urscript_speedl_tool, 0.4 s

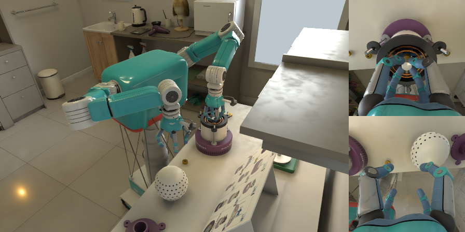R -39 586 711, 1 100 0, -99 0 -15, 74, tips 0 -44 123, 43 0 123, 0 43 123, -44 0 123. L 141 631 926, -1 100 -1, 15 -1 -99, 16, tips 0 14 123, 14 0 122, 0 -15 122, -15 0 123. Base. Camera 783, -3 55 84, 100 6 0

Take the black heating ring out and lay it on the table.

speedl(in_tool([0.000, 0.000, 0.000, 0.00, 0.00, 0.00]), a=5) # right
rq_move(105) # right
set_thumb([0.000, 0.000, 0.000]) # right
set_index([0.000, 0.000, 0.000]) # right
set_middle([0.000, 0.000, 0.000]) # right
set_ring([0.000, 0.000, 0.000]) # right
speedl(in_tool([0.003, 0.000, -0.084, 0.00, 0.00, 0.00]), a=5) # left
rq_move(253) # left
set_thumb([0.000, 0.003, 0.002]) # left
set_index([0.000, 0.000, 0.000]) # left
set_middle([0.000, 0.000, 0.000]) # left
set_ring([0.000, 0.000, 0.000]) # left
set_base([0.000, 0.000, 0.000])
